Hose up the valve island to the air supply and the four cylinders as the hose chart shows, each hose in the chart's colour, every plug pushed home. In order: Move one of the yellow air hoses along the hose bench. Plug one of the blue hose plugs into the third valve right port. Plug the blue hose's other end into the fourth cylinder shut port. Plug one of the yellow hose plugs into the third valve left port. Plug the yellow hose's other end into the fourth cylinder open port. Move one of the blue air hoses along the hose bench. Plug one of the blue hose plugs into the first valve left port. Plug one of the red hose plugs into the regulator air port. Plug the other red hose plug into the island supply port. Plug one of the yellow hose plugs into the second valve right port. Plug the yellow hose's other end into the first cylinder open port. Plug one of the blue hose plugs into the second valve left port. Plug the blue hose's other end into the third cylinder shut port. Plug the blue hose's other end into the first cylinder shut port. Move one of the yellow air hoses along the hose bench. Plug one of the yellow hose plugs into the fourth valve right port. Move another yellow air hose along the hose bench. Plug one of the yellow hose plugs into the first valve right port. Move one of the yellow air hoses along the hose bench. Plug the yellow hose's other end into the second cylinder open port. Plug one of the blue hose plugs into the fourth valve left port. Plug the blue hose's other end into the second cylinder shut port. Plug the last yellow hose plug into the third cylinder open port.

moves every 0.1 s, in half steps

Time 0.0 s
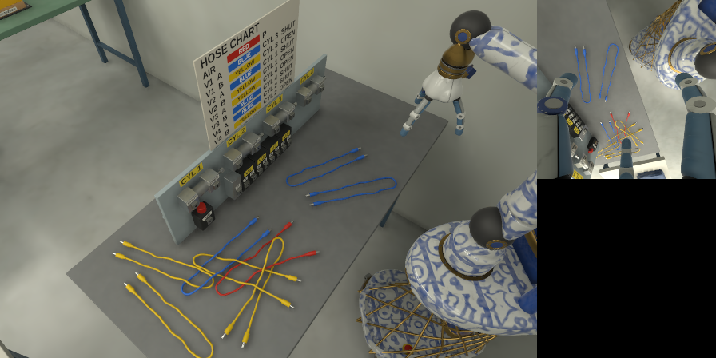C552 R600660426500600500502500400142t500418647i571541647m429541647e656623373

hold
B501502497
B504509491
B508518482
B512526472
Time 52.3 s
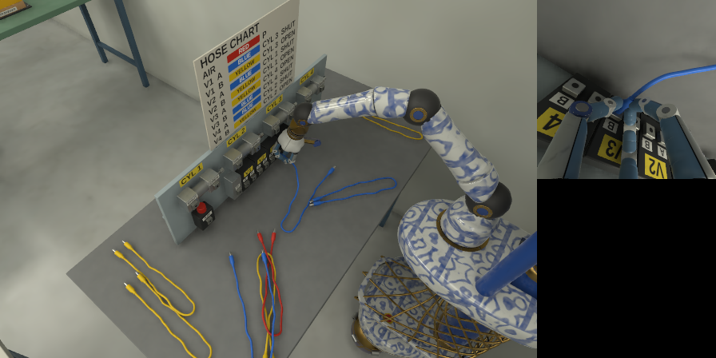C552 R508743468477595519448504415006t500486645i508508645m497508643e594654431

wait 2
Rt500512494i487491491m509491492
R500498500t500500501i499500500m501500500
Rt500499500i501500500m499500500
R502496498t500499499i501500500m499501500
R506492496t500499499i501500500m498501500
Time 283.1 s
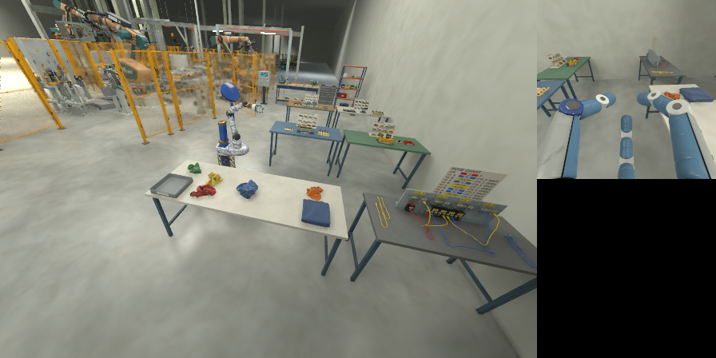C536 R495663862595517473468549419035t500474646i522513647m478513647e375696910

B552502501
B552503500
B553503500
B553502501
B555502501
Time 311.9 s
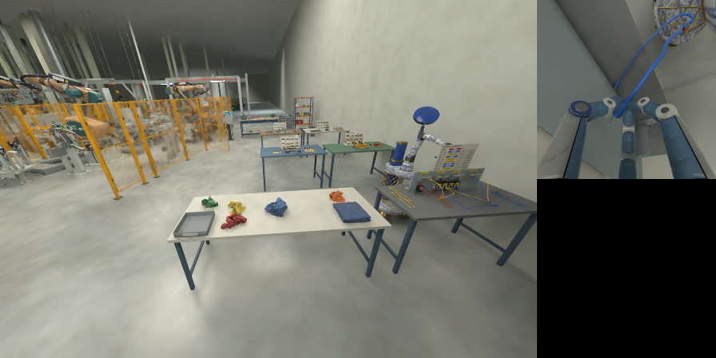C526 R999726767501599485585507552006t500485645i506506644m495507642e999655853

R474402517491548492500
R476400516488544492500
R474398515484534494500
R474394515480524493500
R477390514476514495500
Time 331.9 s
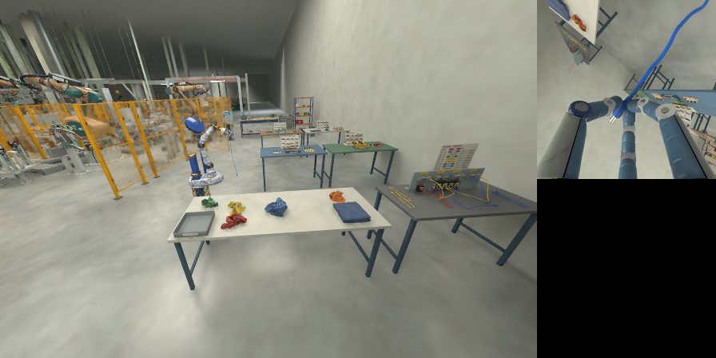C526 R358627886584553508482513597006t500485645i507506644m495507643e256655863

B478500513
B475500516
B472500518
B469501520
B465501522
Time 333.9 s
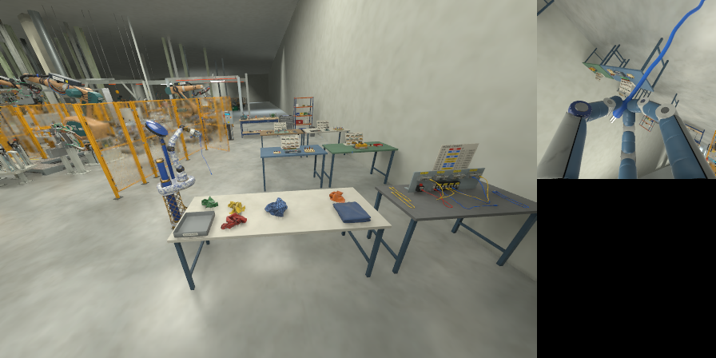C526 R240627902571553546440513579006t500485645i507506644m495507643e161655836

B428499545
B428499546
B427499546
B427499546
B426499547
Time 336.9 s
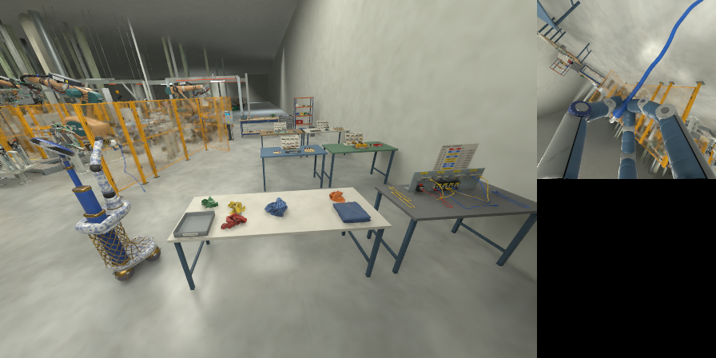C526 R045627774505553584401513497006t500485645i506506644m495507643e052655671

B466501522
B469501520
B472500518
B475500515
B479501513
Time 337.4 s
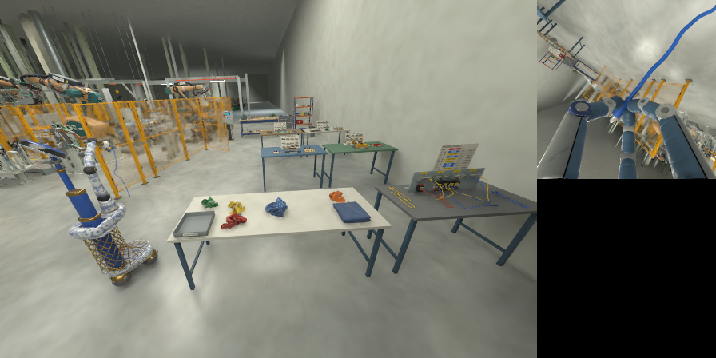C526 R037627759499553585401513490006t500485645i506506644m495507643e051655655

B483501511
B486500509
B489500506
B493500504
hold
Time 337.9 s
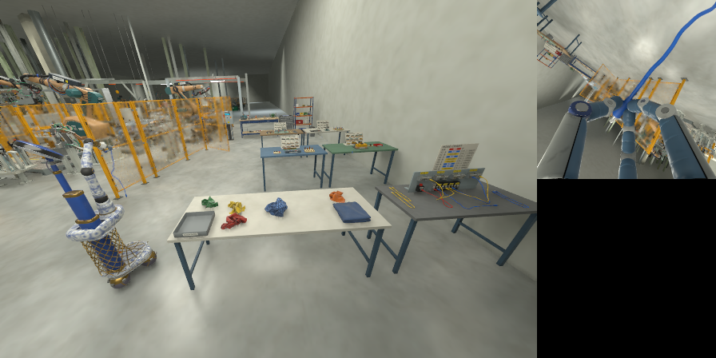C526 R034627752496553585402513488006t500485645i506506644m495507643e051655648

B498500501
B496500503
B493500505
B489500507
B486500509
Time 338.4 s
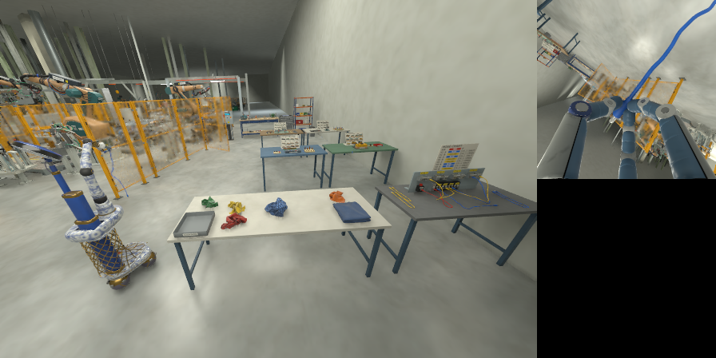C526 R032627749495553584402513486006t500485645i506506644m495507643e051655645

B482500511
B479500513
B476500515
B473499517
B469499520
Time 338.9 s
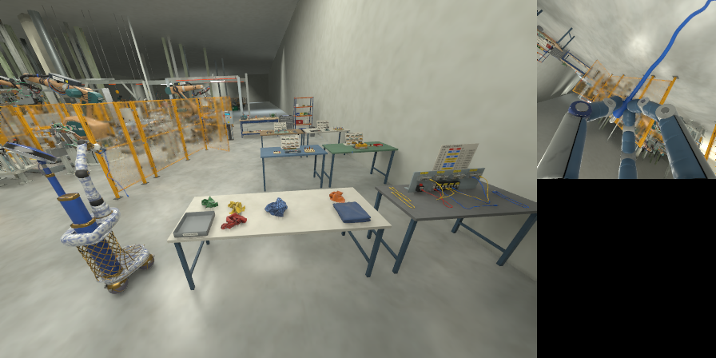C526 R027627735490554584403513480006t500485645i506506644m495507643e052655634

B465499522
B463499524
B460499526
B457499527
B453499529
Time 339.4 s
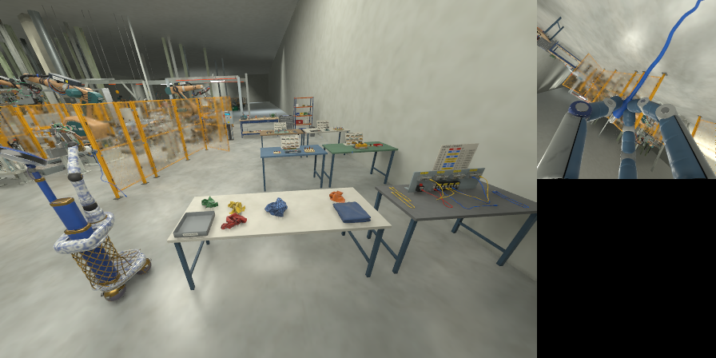C526 R021627712482553583405513471006t500485645i506506644m495508643e055655614

B451499531
B449499532
B446498534
B444498536
B440498538
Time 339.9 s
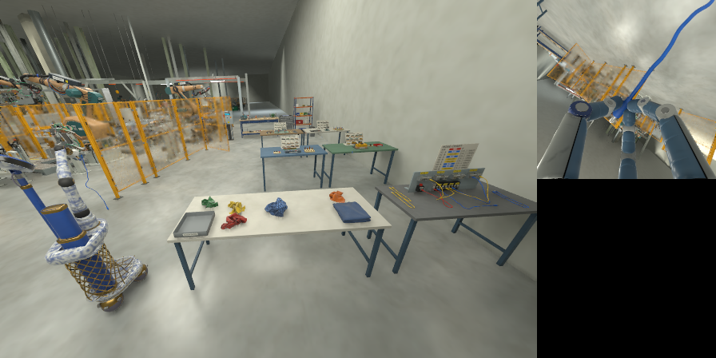C526 R015627680471553580410513459006t500485645i506506644m495508643e062655588

B439498539
B437498540
B436498540
B433497542
B431497544
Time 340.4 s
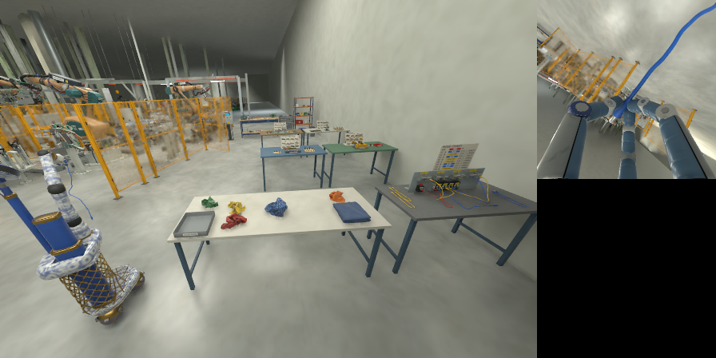C526 R015627640459553574417513445006t500485645i506506644m495508643e075655557

B430497544
B429497545
B429497546
B426497547
B426497546
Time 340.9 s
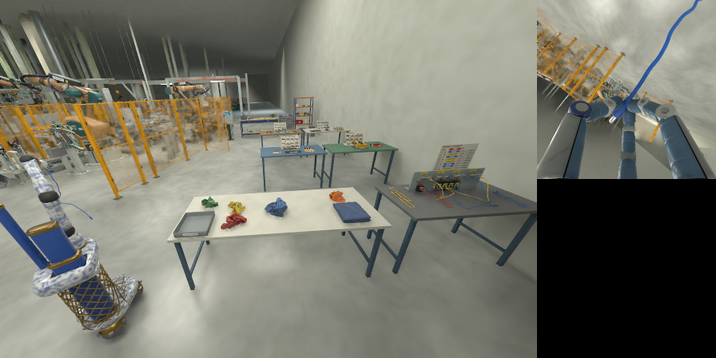C526 R021627596447553566428513432006t500485645i506506644m495508643e094655526

B426497547
Rm512490491 B426497547
B424497548
B424497548
B423496549
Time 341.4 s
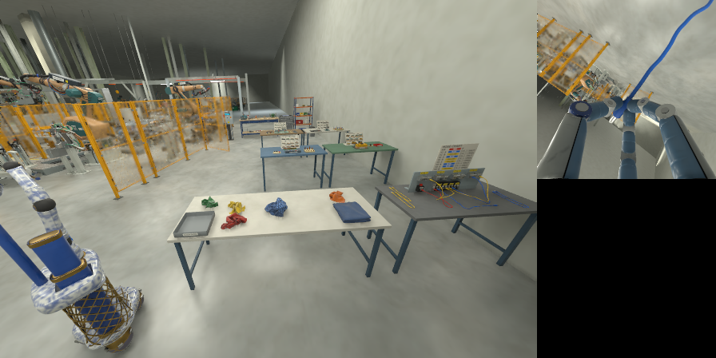C526 R036627553436553555442513420006t500485645i506506644m495508643e121655497

B424496548
B424497548
Rm513488489 B426497547
B425497548
B426497547
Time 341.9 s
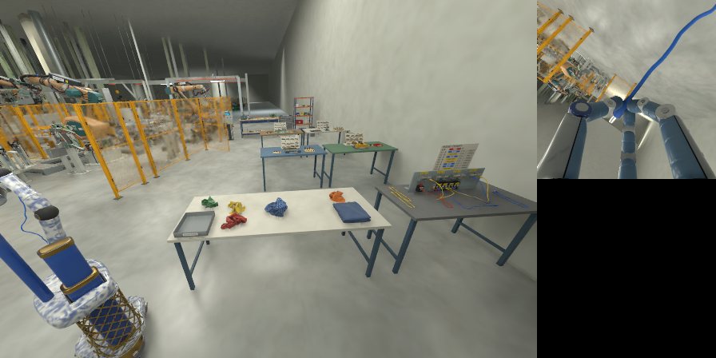C526 R059627513427553543457513410005t500485645i506506644m495508643e152655473

B428497545
B428497546
B430497545
B431497543
B432497543
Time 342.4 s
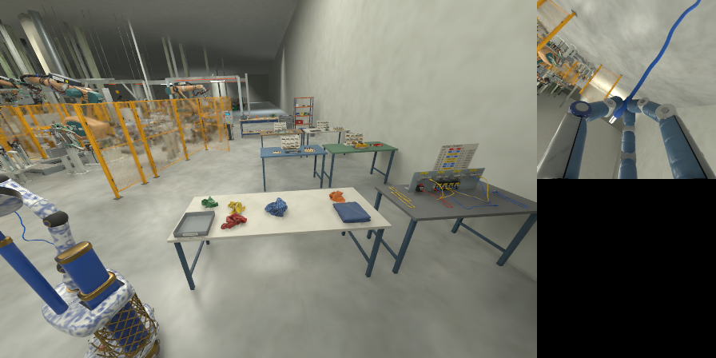C526 R085627480421553529473513405005t500485645i506506644m495508643e185655457

B434498542
B437498540
B438498539
B439498538
B442498537
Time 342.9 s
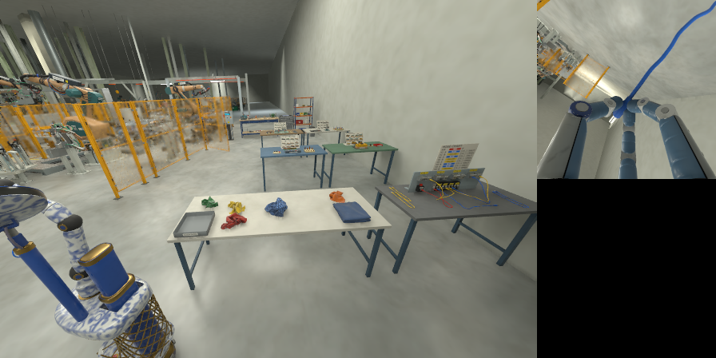C526 R115627455417553517488513402005t500485645i506506644m495508643e217655447

B445498535
B446498534
B449498532
B453499530
B456499528
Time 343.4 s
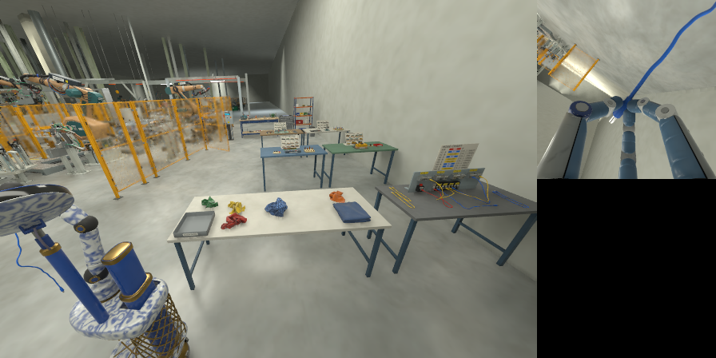C526 R140627438416553507500513401005t500485645i506506644m495508643e243655442

B458499527
B461499525
B464499523
B467499520
B470500518
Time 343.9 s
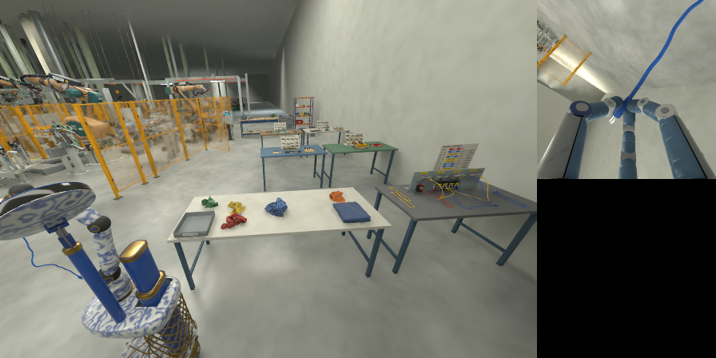C526 R160627428415553499509513401005t500485645i506506644m495508643e263655441

B474500517
B477500515
B480500512
B484500510
B488500508
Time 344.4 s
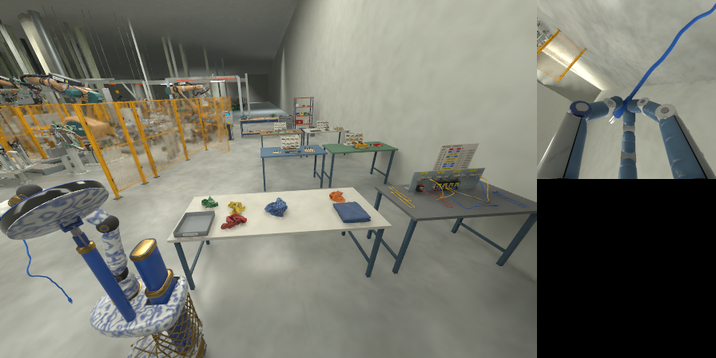C526 R171627423416553495514513402005t500485645i506506644m495508643e274655441

B491500506
B494500504
hold
hold
hold
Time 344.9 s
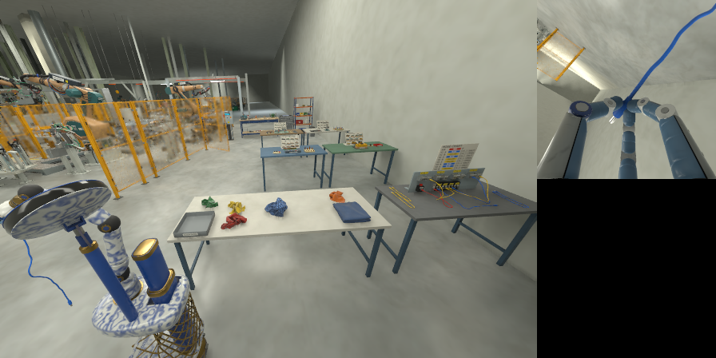C526 R173627422416553494515513402005t500485645i506506644m495508643e277655441

hold
hold
B498500500
B495500500
B491500500
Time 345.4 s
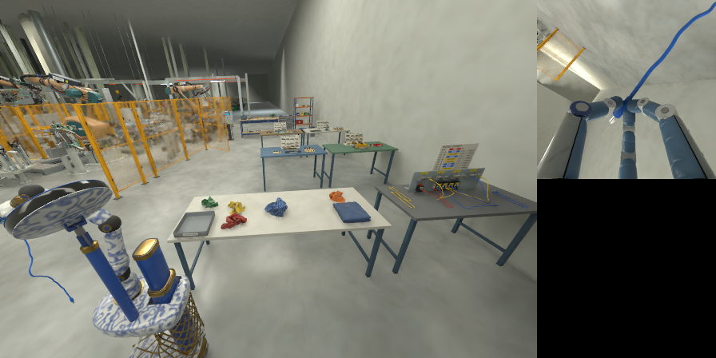C526 R174627422416553494515513402005t500485645i506506644m495508643e278655441

B488500500
B484500500
B480500500
B476500500
B472500500
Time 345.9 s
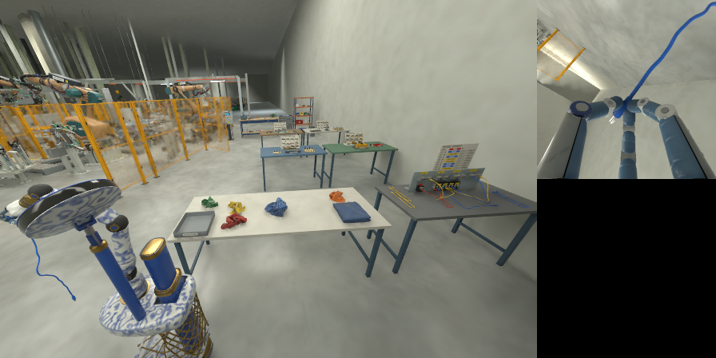C526 R185627423416553494515513402005t500485645i506506644m495508643e287655442

B469500501
B465500501
B462500500
B459500500
B455500500
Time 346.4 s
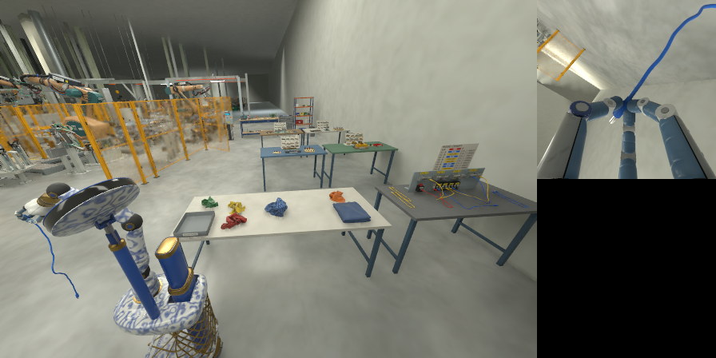C526 R205627424416553494515513402005t500485645i506506644m495508643e307655443

B452500500
B449500501
B447500501
B444500500
B441500500
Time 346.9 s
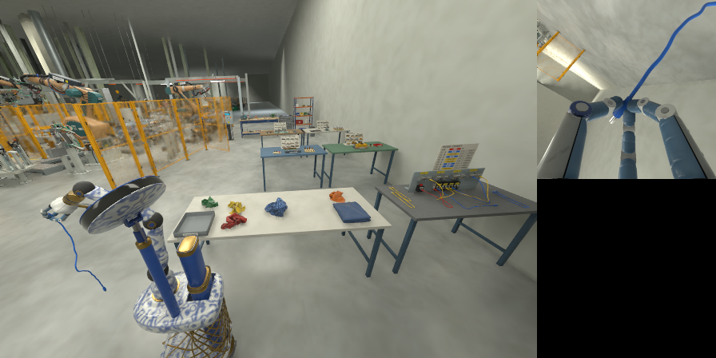C526 R235627426416553494515513402005t500485645i506506644m495508643e335655445

B439500500
B437500501
B435500501
B433500500
B431500500
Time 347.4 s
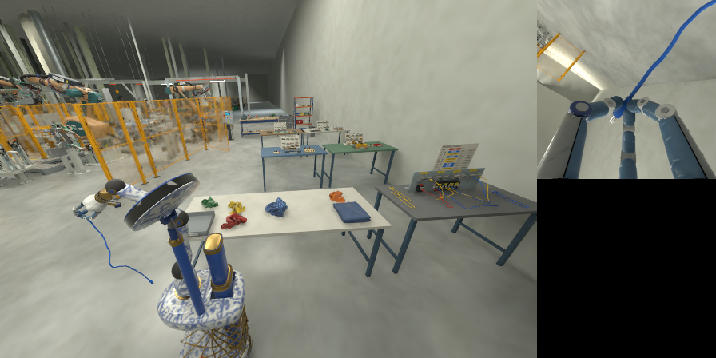C526 R270627428416553494515513402005t500485645i506506644m495508643e370655448

B429500501
B428499501
B428499500
B425500500
B426500501
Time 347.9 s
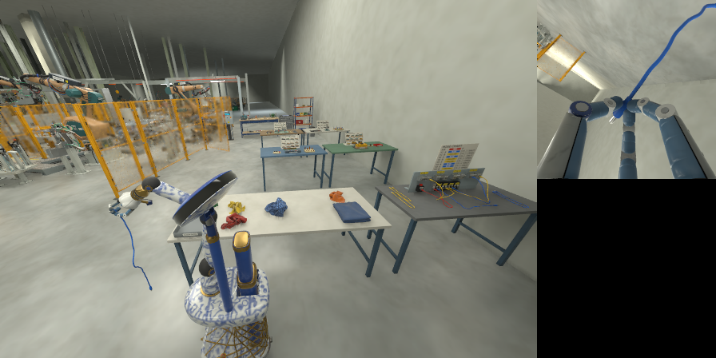C526 R310627431416553494515513402005t500485645i506506644m495508643e410655451

B424500501
B425500500
B425500500
B424500501
B424500501
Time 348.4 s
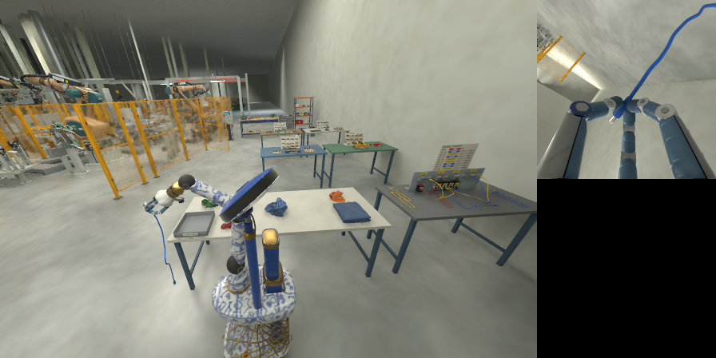C526 R352627434416553494516513402005t500485645i506506644m495508643e451655454

B426500500
B425500500
B426500501
B428500501
B429500500
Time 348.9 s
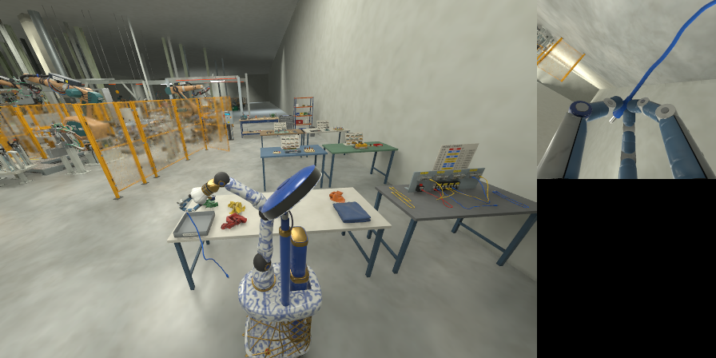C526 R392627437416553494516513402005t500485645i506506644m495508643e492655457

B430500500
B432500501
B434500501
B435500500
B437500500
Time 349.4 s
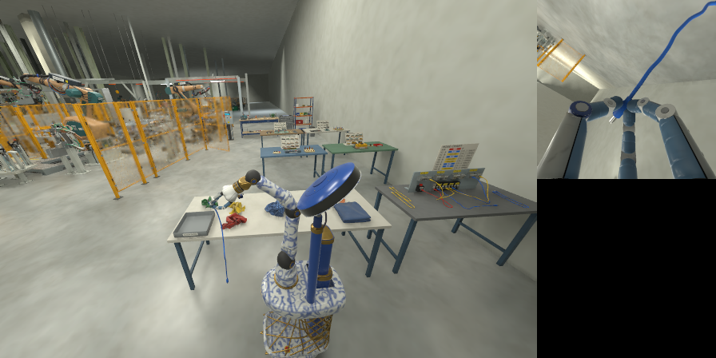C526 R428627440416553493516513402005t500485645i506506644m495508643e528655460

B439500501
B442500501
B445500500
B448500500
B451499500
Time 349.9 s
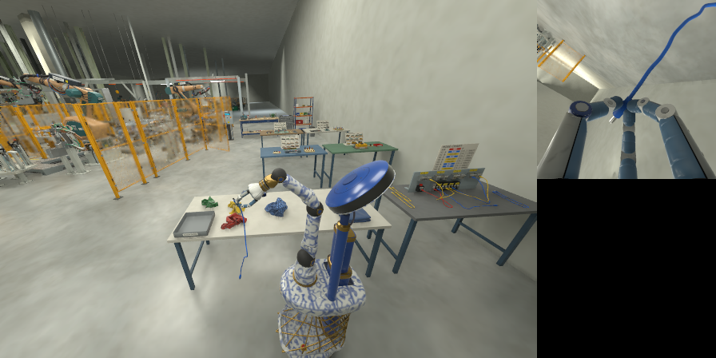C526 R459627442416553493516513402005t500485645i506506644m495508643e560655463

B453499500
B457500501
B460500501
B464500500
B467500500
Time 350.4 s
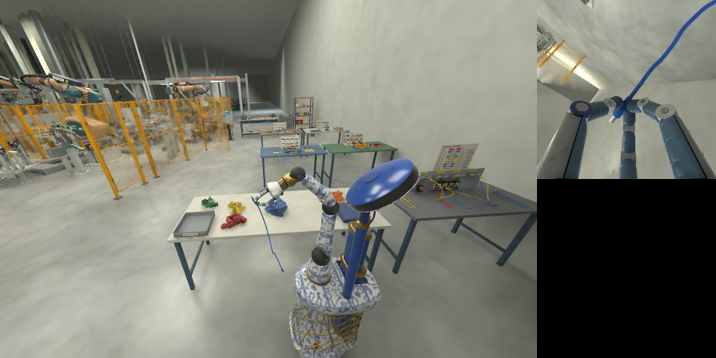C526 R481627444416553493516513402005t500485645i506506644m495508643e583655465

B470500500
B474500500
B478500500
B481500500
B485500500
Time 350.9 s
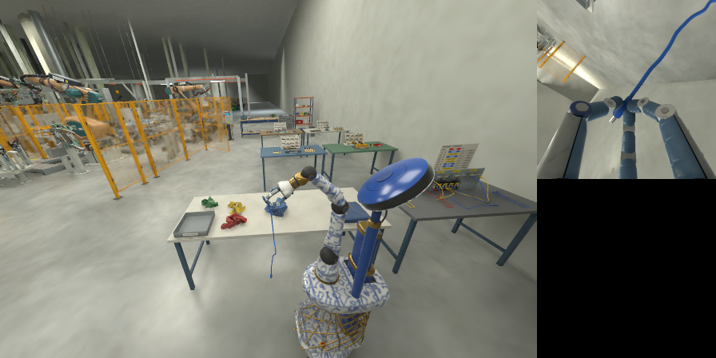C526 R494627445416553493516513402005t500485645i506506644m495508643e597655466

B489500500
B493500500
B496500500
B497500500
B496500500
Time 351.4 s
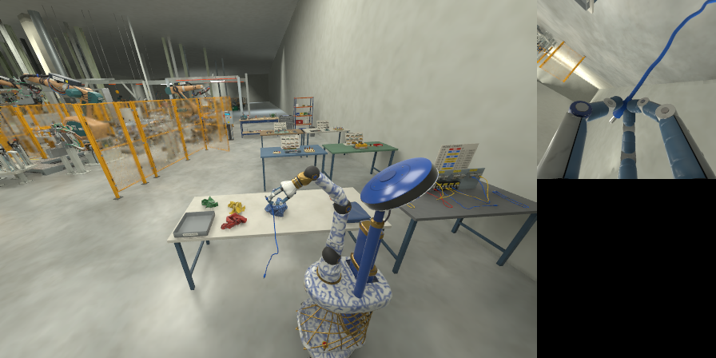C526 R497627445416553493516513402005t500485645i506506644m495508643e601655466

B493500500
B489500500
B484500500
B480500501
B477500501
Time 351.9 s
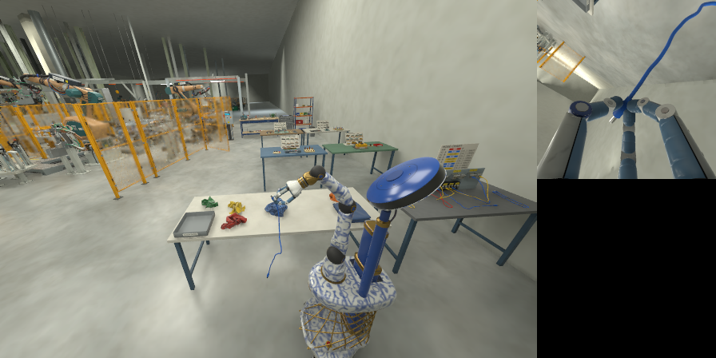C526 R505627446416553493517513402005t500485645i506506644m495508643e608655467

B473500500
B469500500
B466500500
B463500500
B460500500
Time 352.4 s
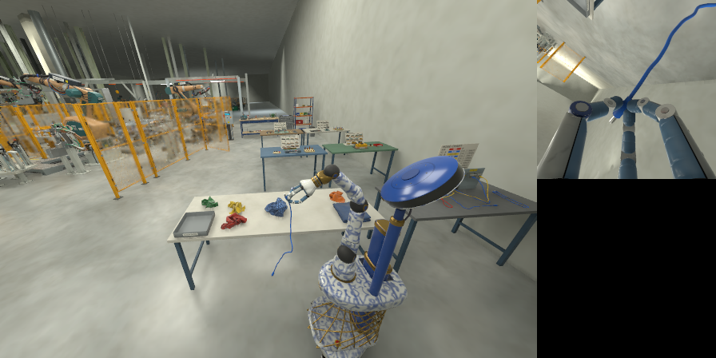C526 R523627447416553493516513402005t500485645i506506644m495508643e625655468

B456500500
B452500500
B449500501
B447500501
B445500500
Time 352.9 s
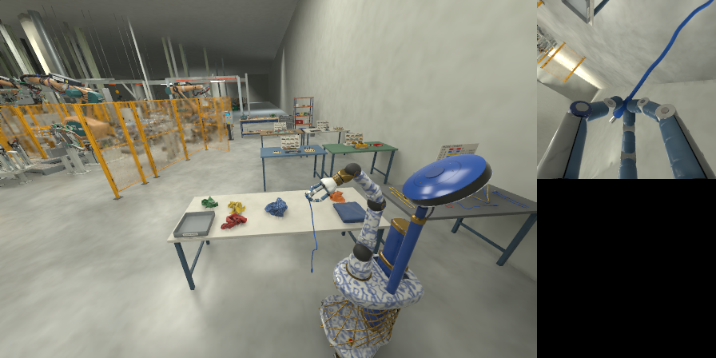C526 R548627449416553493517513402005t500485645i506506644m495508643e651655471

B441500500
B439500500
B437500500
B436500501
B433500501
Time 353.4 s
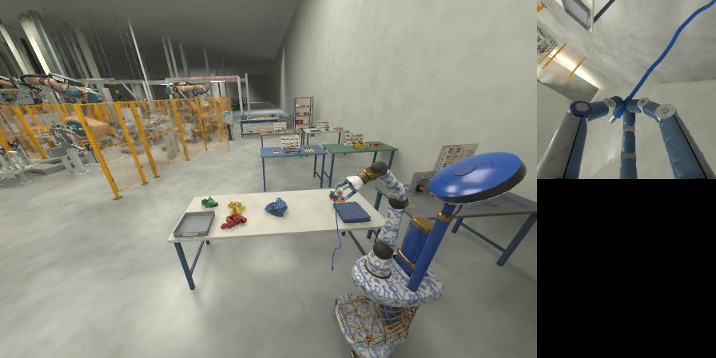C526 R585627452416554493517513402005t500485645i506506644m495508643e685655473

B431500500
B430500500
B429500501
B428500501
B425500500
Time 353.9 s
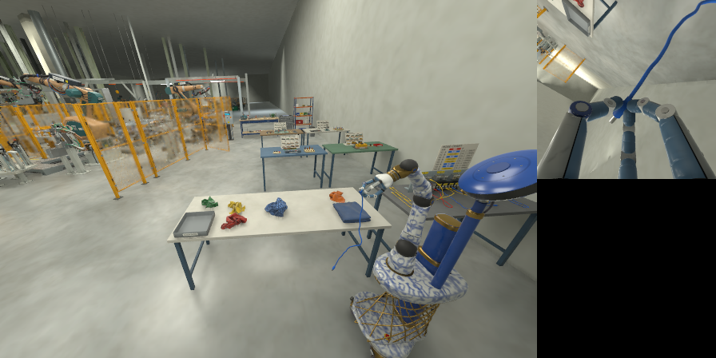C526 R624627455416553493517513402005t500485645i506506644m495508643e724655477

B425500500
B425499501
B425499501
B424500500
B423501500
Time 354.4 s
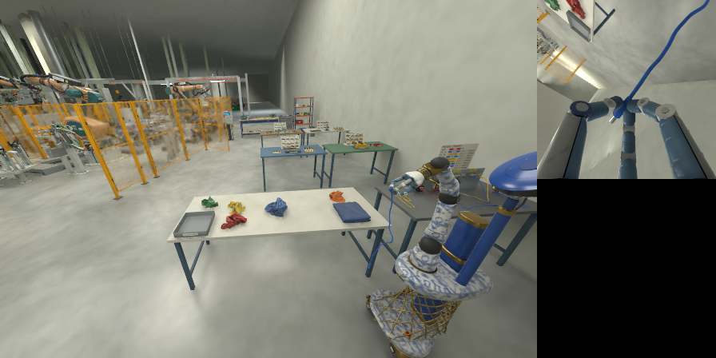C526 R666627459416553492517513402005t500485645i506506644m495508643e765655481

B425500501
B425500501
B427500500
B426500500
B427500500
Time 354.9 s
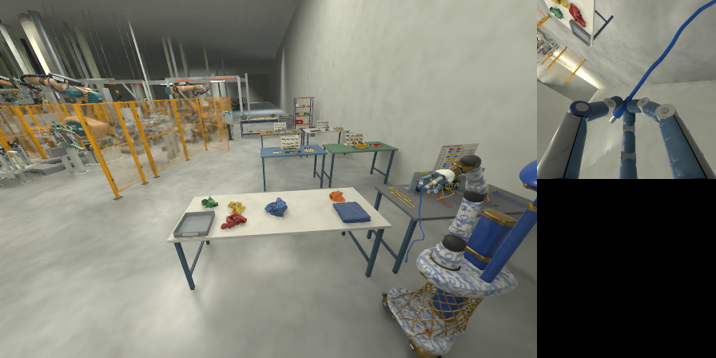C526 R707627463416553492517513402005t500485645i506506644m495508643e806655484

B430500500
B431500501
B432500501
B434500500
B436500500
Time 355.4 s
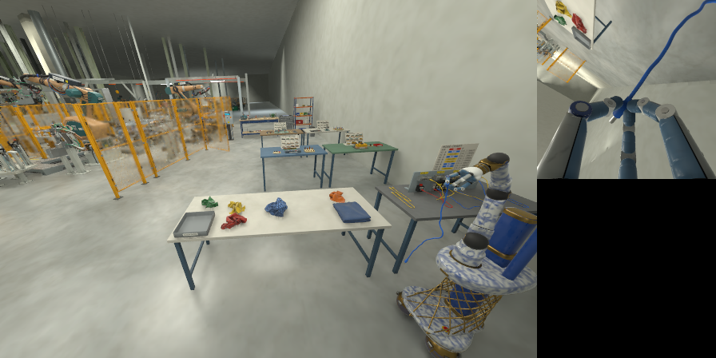C526 R744627466416553492517513402005t500485645i506506644m495508643e843655488

B437499501
B440499501
B443500500
B445500500
B448500500
